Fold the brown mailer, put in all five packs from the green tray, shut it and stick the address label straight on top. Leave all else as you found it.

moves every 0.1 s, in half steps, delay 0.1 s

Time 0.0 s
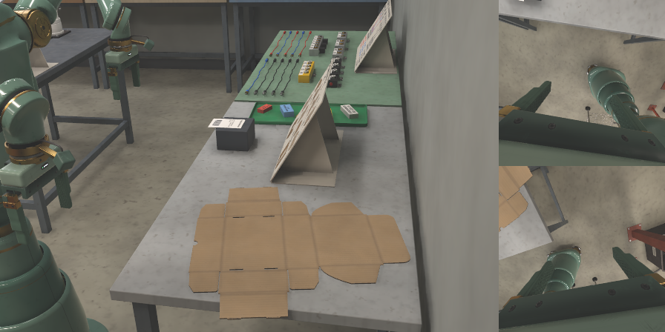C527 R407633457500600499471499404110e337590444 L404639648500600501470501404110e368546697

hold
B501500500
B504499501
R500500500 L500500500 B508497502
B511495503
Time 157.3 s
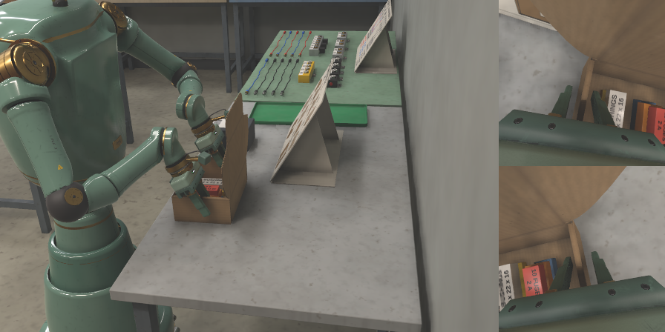C527 R468692564546588492483500401036e396654514 L478693624546588492483500402036e440643700

R468466445506506505500 L498426535496484516500
R465516412509508509500e445466424 L513452574490464536500
R465544389512512511500e432452410 L518472600483452550488
R466544376517516516500 L512476603478444554500
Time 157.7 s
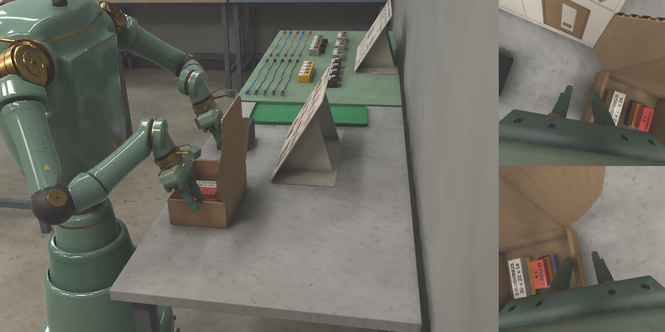C527 R461686553543590495480504402038e390650504 L478679632536593494496495400036e442637705

R472514377525526522500 L503472590475440552491
R483472385533540531500 L501468571471438550500
R497428419541550537503 L505468546470440550493
R509400462544558541500 L516468522466440548500
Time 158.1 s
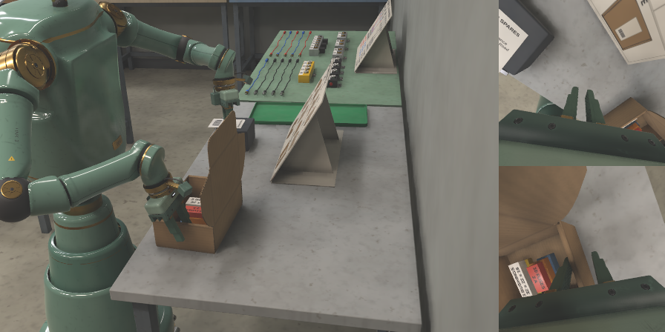C527 R456690531531595503464515408037e379636487 L479674650506599486536485408015e439626721

R515394501547562540500 L530468498465438545494
R519396528547564540500 L544468476463440544500
R522402543548564538500 L554468458461442540500
R526408554548564538500 L564470447460444538500
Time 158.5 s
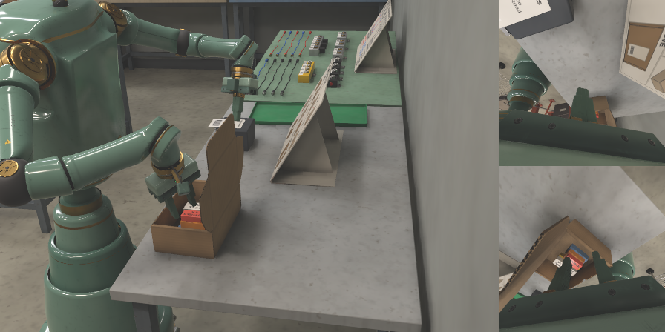C527 R457670525510596528424526440039e387624482 L484667653485590460578486439000e439622722

R527414564549564537500 L560474450465452532500
R529420565548562534500 L547480461473464522500
R526432559543554529500 L529488475482478513500
R519450541533538519500 L512496490
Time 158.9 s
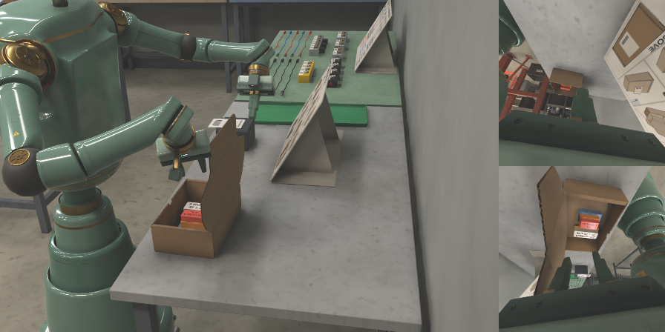C527 R464649539507581559401511496039e394620482 L498661641485570430598499478000e443625716

R513468527521524511500
hold
R501496503504504502500
hold
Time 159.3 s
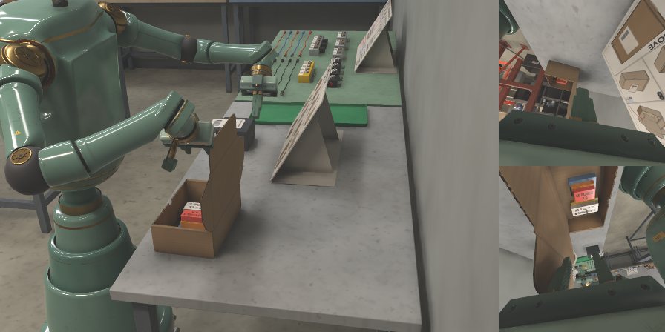C527 R467641546512571569401500517039e394619483 L499660640486567427598500482000e443626715

hold
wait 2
L496498498
L496498498500498500500
hold
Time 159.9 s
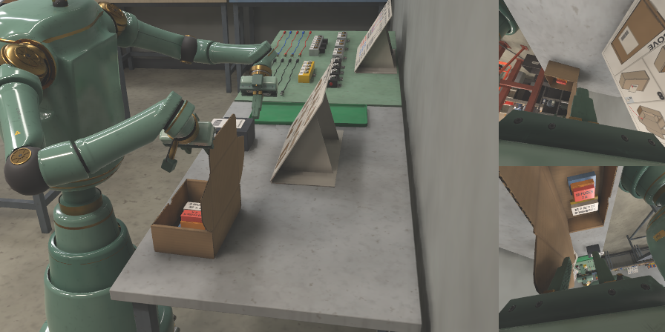C527 R467641546512571570402499518039e394620483 L499660640486567427598500482000e443626716

L499498502500500500500
hold
R496500500500500500489 L496496500500500500514
R471500503 L484482501502500501500
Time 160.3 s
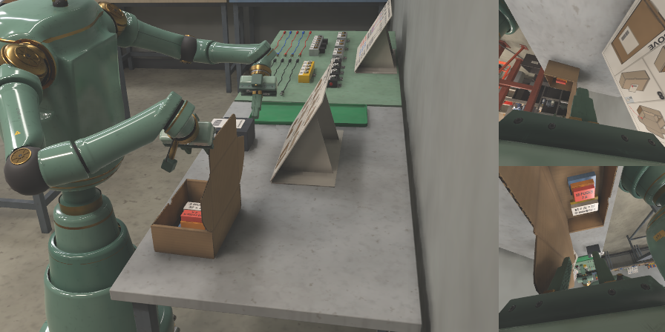C527 R467641546512571570402499518039e394620483 L499660640487567427598500482002e443626716

R443500509501500498500 L468462501503500499525
R419502530504500497500e438496481 L448438504505500498500
R412504551505498498472 L436424505505502498500
R435508561507498499500 L443432506504502500500
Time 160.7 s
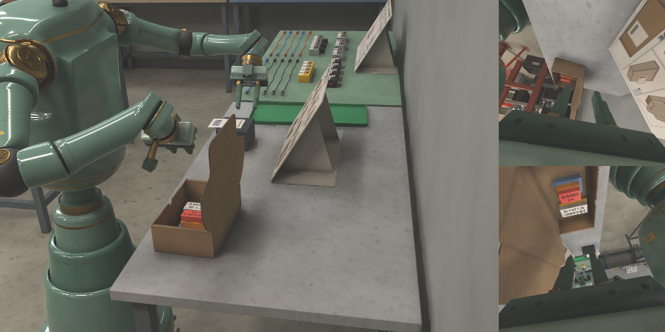C527 R454642550513569571402500518015e385618479 L491651640488569429599500483039e440622721

R467508555506500501500 L459450506504502500500
R489506535 L478472502
hold
L498498499499500502500
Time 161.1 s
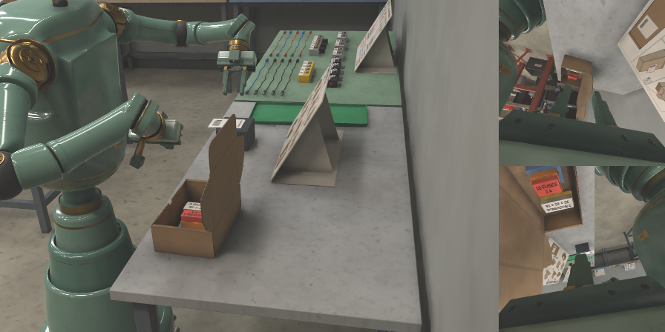C527 R447644560513567573402500518000e381620479 L484642641488571431598500482039e437615727

hold
B500499500
B501492497
L498500499 B502479493
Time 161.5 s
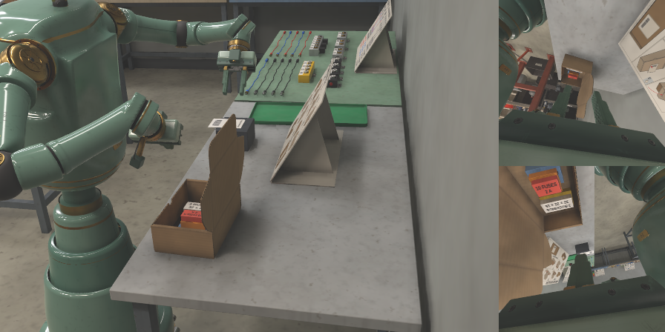C527 R447644559513567573402500518000e381620479 L483642641487571431598500482039e437615727

B502466489
R498500490503500499500 B503458486
B504453484
B503455485
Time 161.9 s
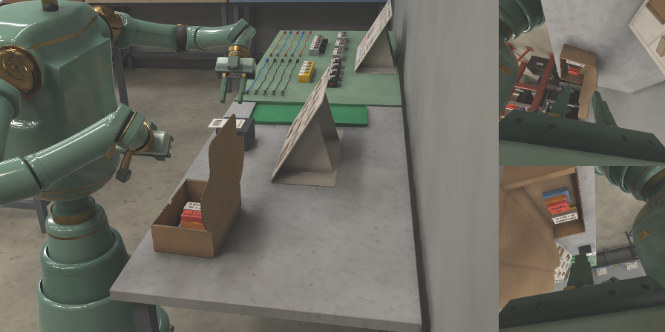C527 R443644540515567573402500521000e376620465 L482642621485571431598500479039e439616712

B503462487
B502473490
B501487495
hold
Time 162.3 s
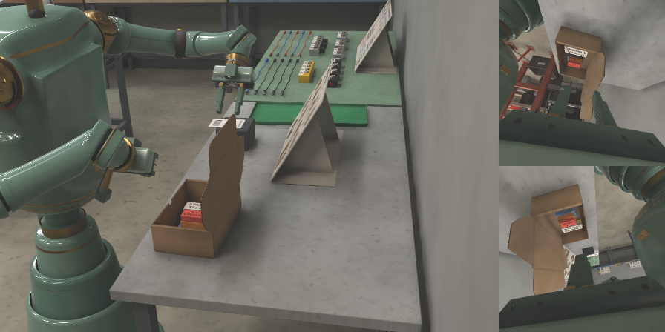C527 R439644523518566573403500524000e368620449 L481642602482571432597500475039e441616693

hold
R499500502
hold
hold
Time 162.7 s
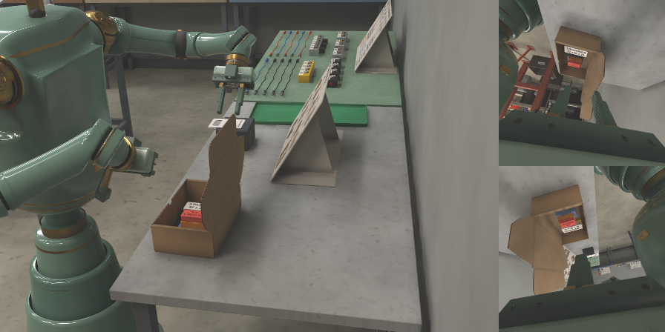C527 R439644524518567572403500524000e368620448 L481642603482571432597500475039e442616692

hold
R517512484 L501498507
R538526461 L500496509
R562538438 L502498505
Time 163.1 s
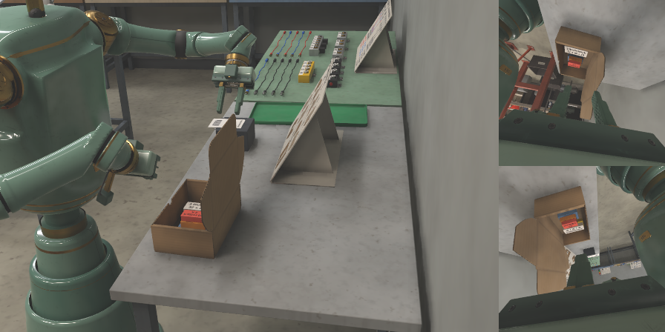C527 R442646521518567572403500524000e368620449 L481641604482571432597500475039e441615692

R581546427
R601550436498502499500
R607548454
R590538475 L499500502498500499500
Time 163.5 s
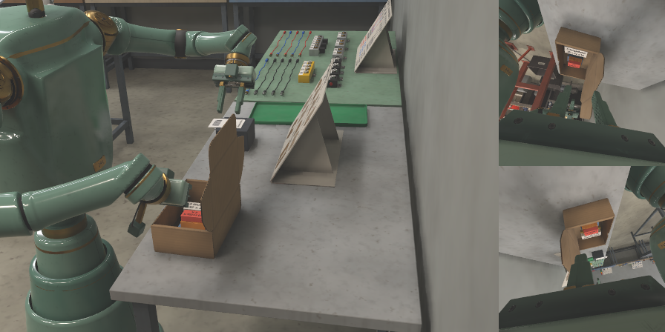C527 R461655507518566573403499524000e378626453 L482641604482571432597500475039e441615692

R566526487
R534512495 L497498501
R512504499
hold
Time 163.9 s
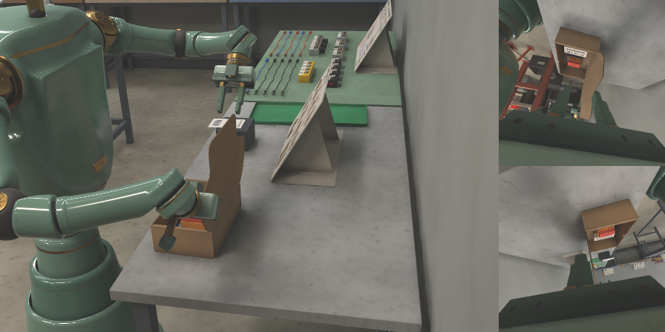C527 R472660505518567572403500525000e390629459 L482641604483570431597500475039e441615693

R498498499498500499500
hold
R501500503 L502500496
R506500519e508510511 L514504478
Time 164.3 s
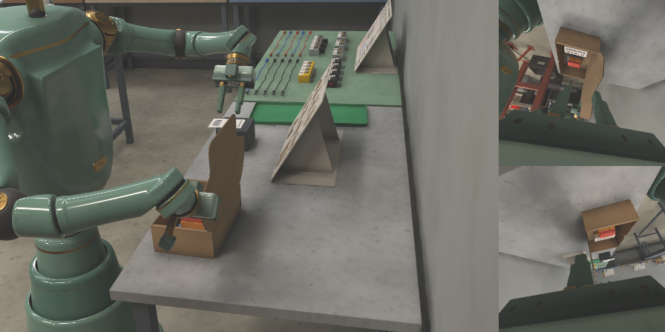C527 R472660505518567572403500525000e390629459 L482641604483570431597500475039e441615693

R510498537 L528510456
R512500542 L531520440500498500500
R512500538 L525530434
R505498525 L508540437500498500500
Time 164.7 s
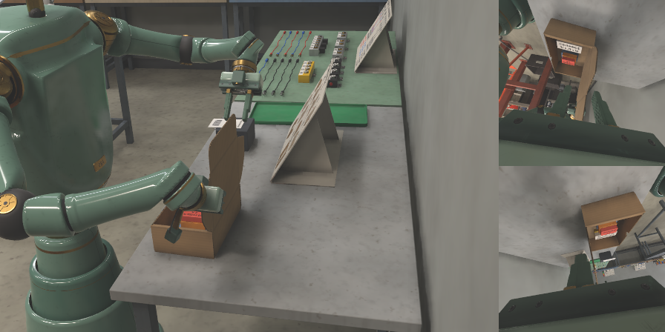C527 R475660512518567572403500525000e393630461 L487645594483571431597500476039e446618685

L496544446
L489548452
L488548453
L489544456
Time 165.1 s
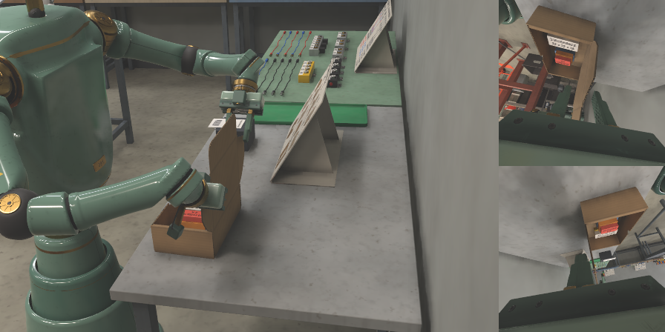C527 R475660514518567572403500525000e394631462 L486655582483571431597500476039e450625676

L490538463
L493520478
R496498503502498501523 L497506494500500500461
R481498510507498499500
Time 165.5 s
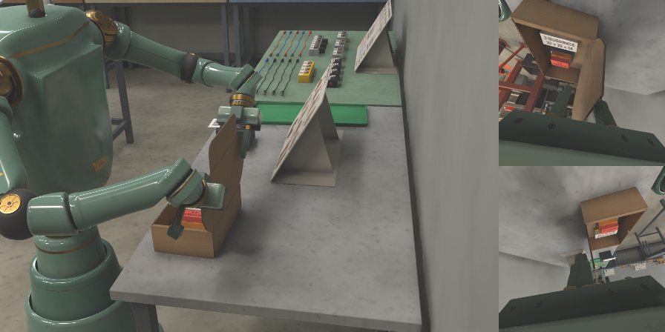C527 R475660514518567572403500525000e394631462 L485661576483571431597500476039e450629671

R468500522511500497540
R466500539518502496528
R477500558523500494509
R494498571528500494500
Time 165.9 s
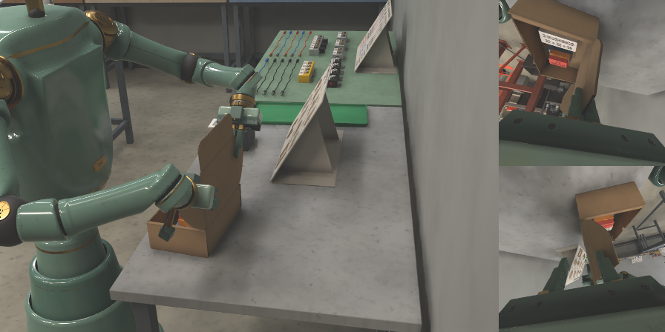C527 R469660519520559578403500525054e389634462 L485661576482571432597500475004e450629671

R509498577531500493500
R518498568529500492500
R521500554522500493460
R520500531513502498460
